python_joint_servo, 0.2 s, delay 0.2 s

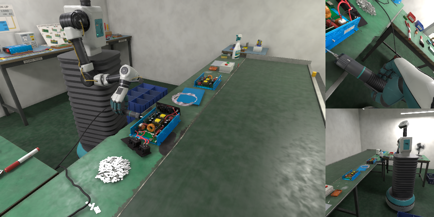R joints 9 3 98 -32 -109 92, 380 -342 21, 1 7 -100, -21 -98 -7, 33, tips 15 19 124, 21 67 126, 4 67 126, -13 67 122, -28 64 109. Torso joints 330. Base. Camera 864 -1184 556, -25 84 -48, 96 28 0
arm.servo_j([0.164, 0.048, 1.702, -0.552, -1.895, 1.613])
arm.gripper.move(0.033)
arm.move_thumb(0.015, 0.019, 0.124)
arm.move_index(0.021, 0.067, 0.126)
arm.move_middle(0.004, 0.067, 0.126)
arm.move_ring(-0.013, 0.067, 0.122)
arm.move_little(-0.028, 0.064, 0.109)
torso.move(0.330)
base.move(0.000, 0.000, 0.000)

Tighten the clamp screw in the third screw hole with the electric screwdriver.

arm.servo_j([0.166, 0.049, 1.705, -0.551, -1.900, 1.613])
arm.gripper.move(0.018)
arm.move_thumb(0.015, 0.049, 0.115)
arm.move_index(0.020, 0.052, 0.121)
arm.move_middle(0.005, 0.060, 0.123)
arm.move_ring(-0.013, 0.062, 0.120)
arm.move_little(-0.027, 0.061, 0.109)
